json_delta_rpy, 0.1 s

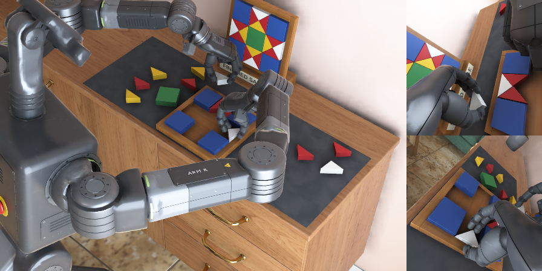R 562 -41 35, 0 0 -100, -17 98 0, 29, tips 15 23 124, 24 68 126, 7 68 126, -10 42 58, -22 41 52. L 644 101 74, 0 0 -100, -78 62 0, 26, tips 15 -27 124, 24 -67 125, 6 -68 125, -10 -41 60, -21 -40 54. Camera -265 -960 1292, 43 54 -72, 78 -63 0

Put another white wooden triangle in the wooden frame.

{"right": {"position": {"x": 1.6, "y": -2.6, "z": 8.5}, "rotation": {"roll": 0.0, "pitch": 0.0, "yaw": -0.8}, "grip": 0.34, "index": {"index_x": 0.0, "index_y": 2.5, "index_z": 0.0}, "middle": {"middle_x": 0.0, "middle_y": 2.5, "middle_z": 0.0}, "ring": {"ring_x": 0.1, "ring_y": 0.6, "ring_z": 1.5}, "little": {"little_x": 0.4, "little_y": -1.0, "little_z": 1.5}}, "left": {"position": {"x": -12.9, "y": -1.6, "z": -0.3}, "rotation": {"roll": 0.0, "pitch": -0.2, "yaw": 7.5}, "grip": 0.11, "ring": {"ring_x": -0.9, "ring_y": -0.8, "ring_z": -1.2}, "little": {"little_x": -0.2, "little_y": 0.0, "little_z": -1.1}}}
